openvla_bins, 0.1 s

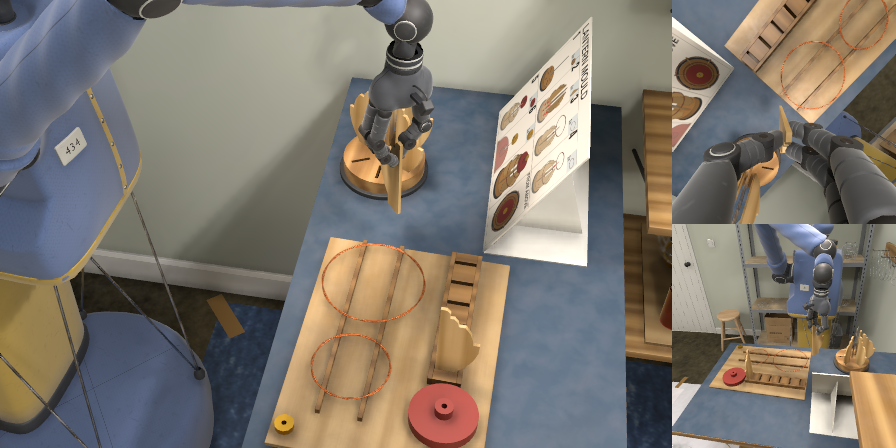R 102 -129 1710, -4 72 69, -90 28 -34, 0, tips 0 -11 176, 15 11 178, -15 12 177. Base. Camera 1353, -1 -70 -71

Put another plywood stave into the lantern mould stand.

123 118 137 128 107 107 0 128 128 128 128 128 128 128 128 128 128 128 128
